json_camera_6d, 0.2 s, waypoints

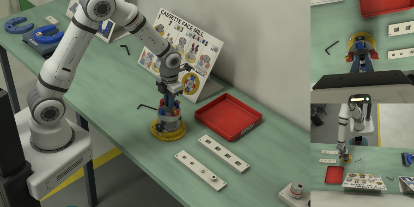R 55 2 1757, 1 78 63, 61 49 -62, 15. Camera 1255, 1 -77 -64
{"arm": {"position": [0.055, 0.002, 1.757], "rotation": [0.793, -0.388, 0.470, 0.609, 0.493, -0.621], "gripper": 0.015}}

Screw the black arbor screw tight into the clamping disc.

{"arm": {"position": [0.054, 0.000, 1.759], "rotation": [0.793, -0.388, 0.469, 0.609, 0.500, -0.616], "gripper": 0.000}}
